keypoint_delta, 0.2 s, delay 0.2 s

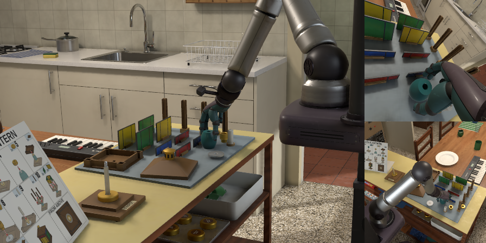R 80 541 1859, -10 99 -4, -38 0 92, 68, tips 15 6 124, 24 88 126, 6 88 125, -10 40 67, -22 39 60. Base. Camera 1460, -1 26 97, 100 3 0

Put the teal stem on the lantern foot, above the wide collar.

R500514500501500497497499505t500500500i500499500m500499500r500500499l500500500 B500500500
